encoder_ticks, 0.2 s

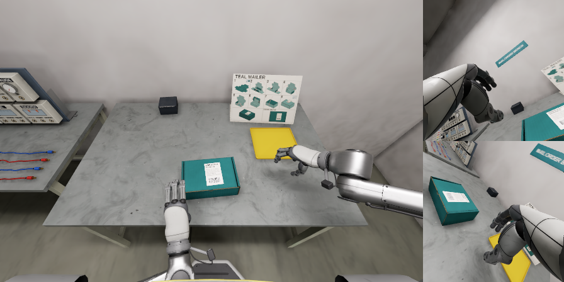R joints 18 81 -57 125 21 -19 44, 500 -303 193, 16 13 -98, 75 63 21, 60, tips 12 13 134, 26 89 135, 7 89 136, -11 43 71. L joints -5 29 -72 114 -95 -83 100, 374 99 227, 88 12 -47, -45 -13 -88, 60, tips 12 -13 134, 25 -89 135, 6 -89 135, -11 -89 132. Torso joints 903. Base. Head 0 49. Camera 131 -2 779, 65 0 -76, 0 -100 0
2248,2969,1394,3475,2290,1835,2544,60,12,13,134,26,89,135,7,89,136,-11,43,71,1995,2374,1234,3344,964,1105,3180,60,12,-13,134,25,-89,135,6,-89,135,-11,-89,132,903,0,0,2048,2048,2606

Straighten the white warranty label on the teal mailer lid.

done
